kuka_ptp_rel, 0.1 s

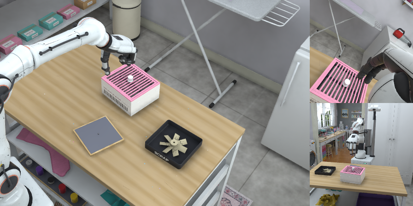R joints -11 4 96 -19 49 1, 669 122 243, 2 4 -100, 100 2 3, 80, tips 21 16 176, 34 117 178, 9 118 178, -14 57 93, -30 56 83. Torso joints 450. Base. Camera -117 -863 1318, 50 49 -71, 73 -68 6

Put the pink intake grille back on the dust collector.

PTP_REL {A1 0.02, A2 -1.91, A3 1.80, A4 0.00, A5 0.13, A6 -0.09}
GRIP(80.6)
